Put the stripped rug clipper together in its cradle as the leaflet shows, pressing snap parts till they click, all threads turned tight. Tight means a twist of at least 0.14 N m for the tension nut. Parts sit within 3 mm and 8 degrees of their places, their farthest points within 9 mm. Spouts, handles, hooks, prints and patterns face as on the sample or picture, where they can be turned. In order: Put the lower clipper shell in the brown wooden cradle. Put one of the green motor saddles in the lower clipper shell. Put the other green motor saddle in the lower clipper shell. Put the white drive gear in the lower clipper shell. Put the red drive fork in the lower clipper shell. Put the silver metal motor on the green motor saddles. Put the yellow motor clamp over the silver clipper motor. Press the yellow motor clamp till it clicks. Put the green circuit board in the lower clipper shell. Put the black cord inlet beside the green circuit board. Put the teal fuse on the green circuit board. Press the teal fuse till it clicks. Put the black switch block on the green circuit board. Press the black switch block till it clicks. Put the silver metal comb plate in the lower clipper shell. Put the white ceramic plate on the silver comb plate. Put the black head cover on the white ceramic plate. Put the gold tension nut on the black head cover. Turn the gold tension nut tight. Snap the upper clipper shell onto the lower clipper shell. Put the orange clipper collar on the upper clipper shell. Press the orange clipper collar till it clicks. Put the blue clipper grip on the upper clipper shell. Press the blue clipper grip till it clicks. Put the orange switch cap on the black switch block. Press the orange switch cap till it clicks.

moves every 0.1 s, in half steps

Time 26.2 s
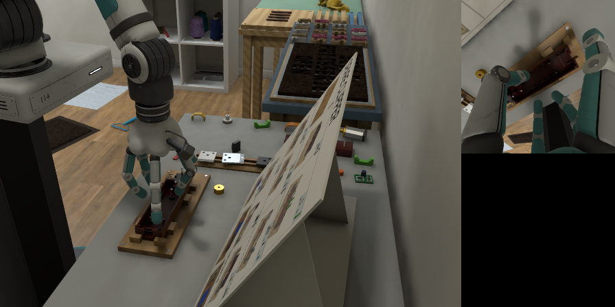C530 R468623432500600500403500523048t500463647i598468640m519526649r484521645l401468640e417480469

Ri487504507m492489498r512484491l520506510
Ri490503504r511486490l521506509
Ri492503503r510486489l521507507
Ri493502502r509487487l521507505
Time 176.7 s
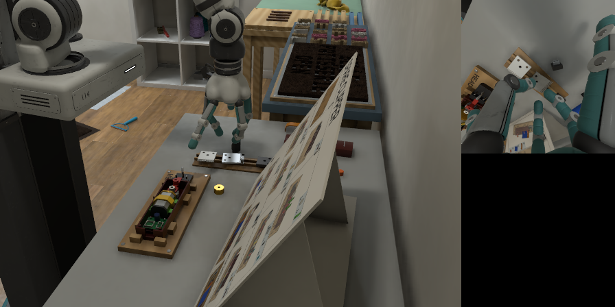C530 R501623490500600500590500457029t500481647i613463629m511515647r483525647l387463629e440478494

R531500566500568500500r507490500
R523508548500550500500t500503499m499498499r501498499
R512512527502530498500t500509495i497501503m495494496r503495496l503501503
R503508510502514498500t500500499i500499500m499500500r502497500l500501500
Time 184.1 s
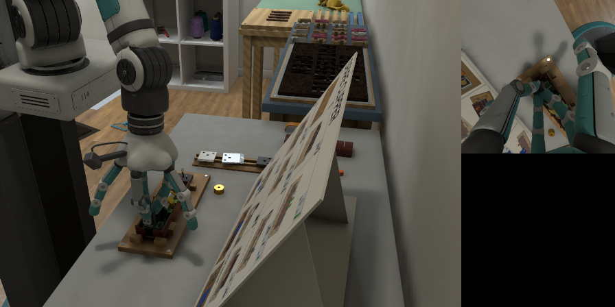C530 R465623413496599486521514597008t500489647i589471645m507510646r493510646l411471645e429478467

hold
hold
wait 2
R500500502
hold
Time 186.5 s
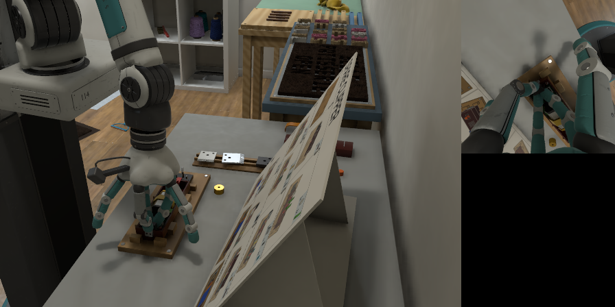C530 R465630413496599486521515597008t500489647i589471645m507510646r493510646l411471645e433482463

hold
hold
hold
Rt500506497m498496498r502496498
Rt500499500m500499500r500499500
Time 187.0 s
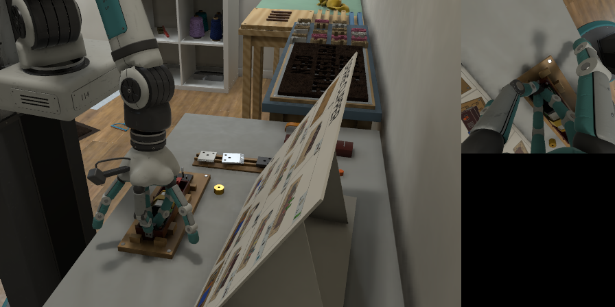C530 R465630413496599486521515597008t500489647i589471645m507510647r493510647l411471645e433482463

Rm500501500r500501500
Rm500501500r500501500
Rt500500499m501501499r499501499
Rt500499499i502500499m501501499r499501499l498499499
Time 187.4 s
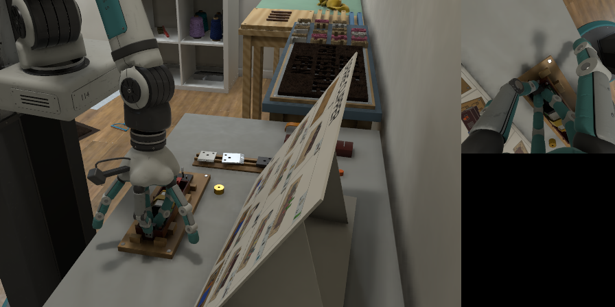C530 R465630413496599486521515597011t500487647i589471645m508512646r492511646l411471645e433482463

Rt500494500i504499498m503504500r497504500l496499498
Ri513496492m503504500r497504500l489496494
Rt500496500i513495492m502502500r498503500l483494490
Ri513496492r499501500
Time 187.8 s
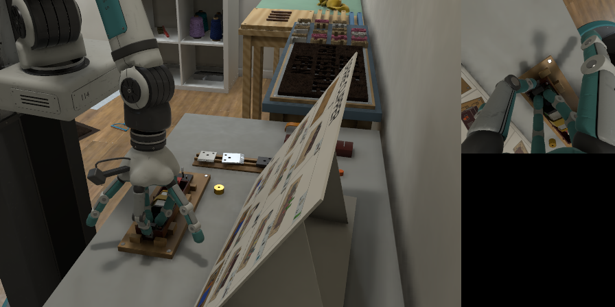C530 R465630413496599486521515597021t500481647i601467638m511515646r490515646l398467637e433482463

Rt500501500i511496492l490497493
Ri509497493l493498494
R498488500502500500500l494498495
R498470500508500499500i504499497
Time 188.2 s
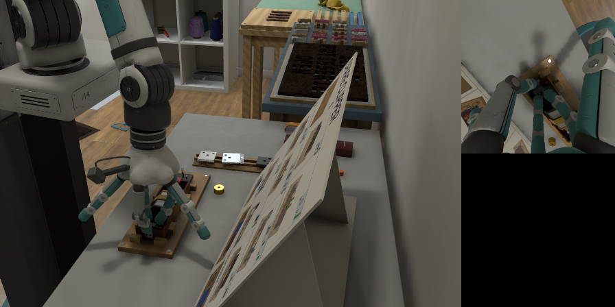C530 R465629413496599487521513597020t500482647i611464631m511515646r490515646l388464630e432482463

R498458498514500495500
R498460498521500494500
R498472500519500493500
hold
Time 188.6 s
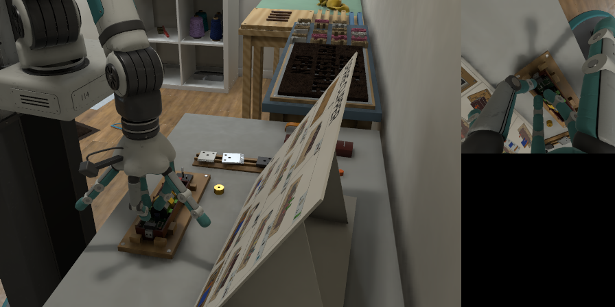C530 R465622413500600499521501598020t500482647i611464631m511515646r490515646l387463629e428479464

R498496500i502499498
R498500500502500500500
hold
Ri500500499
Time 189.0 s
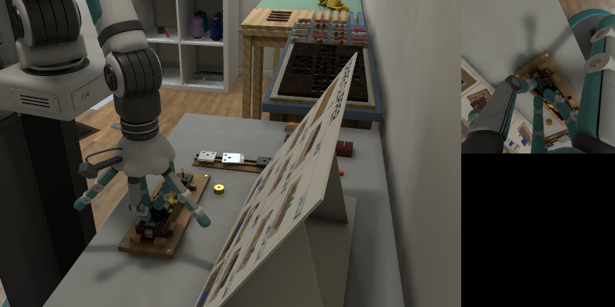C530 R465622413500600500521500598020t500482647i613463629m511515646r490515646l387463629e428480464

Rt500485499i501500499m499499500r494507499l499500499
Rt500480501i493502506l511504509
Rt500465506i489503508r494508499l513504510
Rt500465503i491503507r493510501l519506513
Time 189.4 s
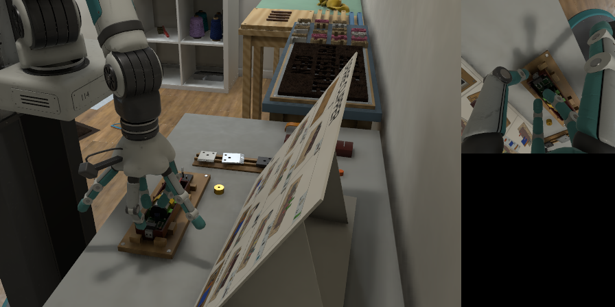C530 R465622413500600500521500598044t500454651i605466635m510514646r484522645l400468640e428480464

Rt500465499i493502505r492511501l520506512
Rt500465494i496502502r492511501l520507510
Rt500466491i497501502l521507508
Rt500467487l522507507
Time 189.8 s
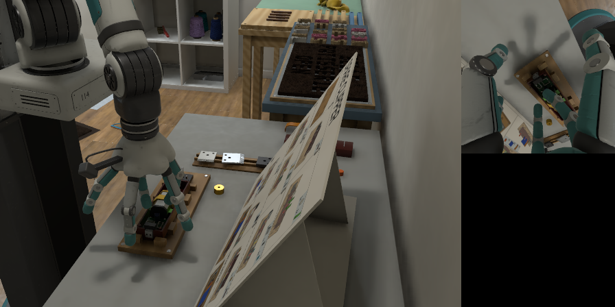C530 R465622413500600500521500598083t500410644i600467638m510514646r476533646l426476653e428480464

Rt500474487l522507505
Rt500482489l522507503
Rt500488492l522507502
Rt500491494l522507500
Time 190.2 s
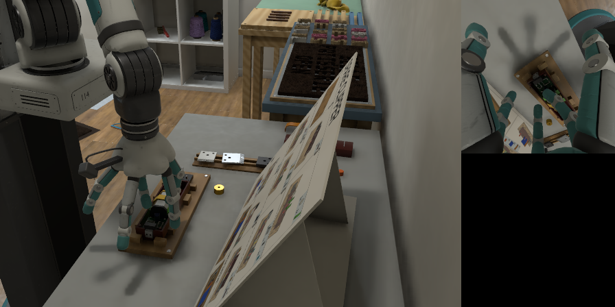C530 R465622413500600500521500598099t500387632i600467639m510514646r475534646l452484657e428480464

Rt500492495l521507498
R505498514t500492494l515505498
R515498537t500494494l511504497
R529498568500502500500t500496496l509503497
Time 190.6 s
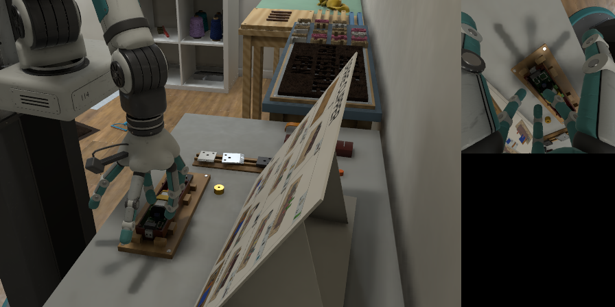C530 R468622418500600500522500598104t500379627i600467639m510514646r475534646l471491655e428479466

R541498597500504500500l507502497
R550498614500504500500l507502497
R551500618500504500500l507502496
R551500618500504498500l506502496
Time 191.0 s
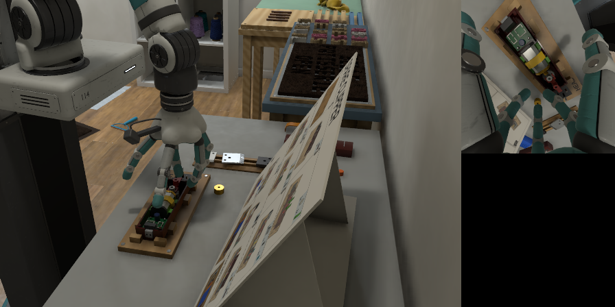C530 R479622443499600499525501597105t500378625i600467639m510514646r475534646l480493650e431476476

R551498620502504498500l506502496
R555498618502504498500
R562500615502504500500
R570500610502504500500
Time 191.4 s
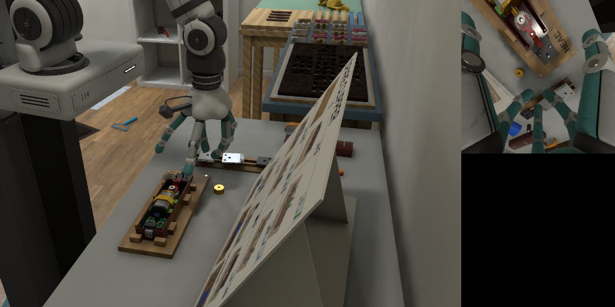C530 R491622468499600499528501596105t500378625i600467639m510514646r475534646l484495647e435476485

R579500602502504498500
R587502593502504498500
R598502584502504498500
R604502578502504500500
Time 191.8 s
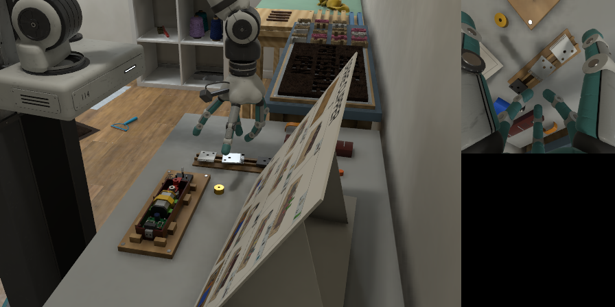C530 R511623487500600499531501595105t500378625i600467639m510514646r475534646l484495647e445480493

R607502574502504500500
R607504574502504498500
R605502572
R605502572502502498500
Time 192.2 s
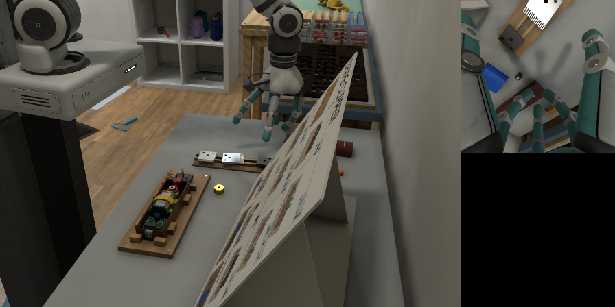C530 R535623504499600500533501594105t500378625i600467639m510514646r475534646l484495647e459489499

R605502572500504498500
R603502572500504498500
R599502572502504498500
R582506558
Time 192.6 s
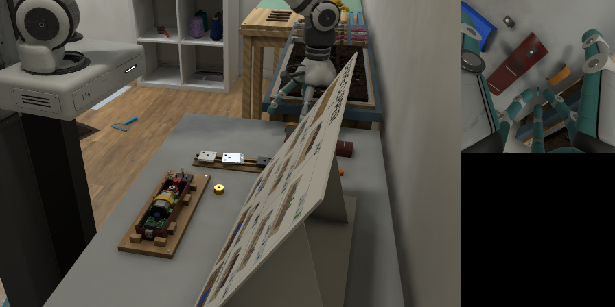C530 R557625519499600500536500593105t500378625i600467639m510514646r475534646l484495647e472503506

R555512538
R527510518
R508504505
hold
